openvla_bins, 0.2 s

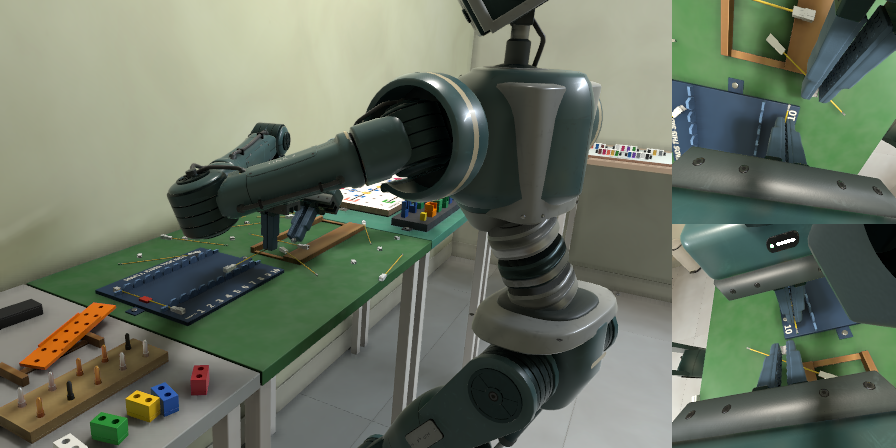R -82 20 1163, -38 83 -41, -87 -17 46, 9. L -132 39 1126, -3 95 30, 86 18 -47, 1. Base. Camera 446, 4 -95 -30

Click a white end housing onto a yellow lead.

126 128 126 129 128 128 0 130 127 131 128 128 128 0 128 128 128
